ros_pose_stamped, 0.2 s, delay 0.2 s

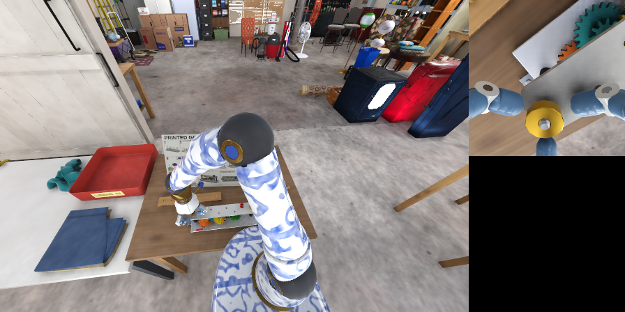R 317 295 102, 0 1 -100, -92 -40 0, 42, tips 0 -29 133, 25 15 132, -25 14 132. Base. Camera 19 142 778, 68 -8 -73, -11 -99 0
pose: {position: {x: 0.3175, y: 0.2952, z: 0.1020}, orientation: {x: -0.835, y: 0.550, z: 0.002, w: 0.003}}
gripper: {position: 0.0424}
thumb: {thumb_x: 0.0000, thumb_y: -0.0292, thumb_z: 0.1329}
index: {index_x: 0.0254, index_y: 0.0150, index_z: 0.1324}
middle: {middle_x: -0.0252, middle_y: 0.0143, middle_z: 0.1325}
base: {forward: 0.0000, left: 0.0000, turn_left: 0.000}

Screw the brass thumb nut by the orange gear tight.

pose: {position: {x: 0.3176, y: 0.2952, z: 0.1020}, orientation: {x: -0.835, y: 0.551, z: 0.002, w: 0.003}}
gripper: {position: 0.0308}
thumb: {thumb_x: 0.0000, thumb_y: -0.0232, thumb_z: 0.1329}
index: {index_x: 0.0197, index_y: 0.0117, index_z: 0.1324}
middle: {middle_x: -0.0196, middle_y: 0.0114, middle_z: 0.1325}
base: {forward: 0.0000, left: 0.0001, turn_left: 0.000}
